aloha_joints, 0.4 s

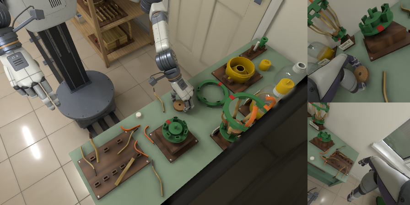R joints 88 38 -59 99 -119 98 -129, 601 -171 309, 0 0 -100, 100 0 0, 96, tips 15 -12 123, 24 105 124, 6 106 125, -10 40 67, -22 39 60. L joints 74 33 -86 62 51 -52 52, 747 261 7, 2 0 -100, -98 -17 -2, 49, tips 15 -14 124, 24 -78 125, 6 -78 125, -10 -40 59, -21 -40 53. Torso joints 634. Base. Camera 1075 -132 812, -43 32 -85, 60 80 0
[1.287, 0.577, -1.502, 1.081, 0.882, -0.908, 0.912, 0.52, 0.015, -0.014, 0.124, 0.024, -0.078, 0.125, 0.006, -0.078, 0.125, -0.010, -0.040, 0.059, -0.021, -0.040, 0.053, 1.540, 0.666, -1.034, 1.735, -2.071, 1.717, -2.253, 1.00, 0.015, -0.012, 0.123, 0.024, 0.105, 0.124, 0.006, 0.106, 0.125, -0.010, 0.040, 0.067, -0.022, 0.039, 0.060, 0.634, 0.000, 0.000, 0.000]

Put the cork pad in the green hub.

[1.332, 0.600, -1.485, 1.143, 0.889, -0.969, 0.894, 0.35, 0.017, -0.042, 0.118, 0.023, -0.064, 0.123, 0.006, -0.065, 0.121, -0.010, -0.042, 0.056, -0.021, -0.040, 0.052, 1.540, 0.666, -1.034, 1.736, -2.071, 1.717, -2.253, 1.00, 0.015, -0.012, 0.123, 0.023, 0.106, 0.124, 0.006, 0.106, 0.125, -0.010, 0.040, 0.067, -0.021, 0.039, 0.060, 0.634, 0.000, 0.000, 0.000]
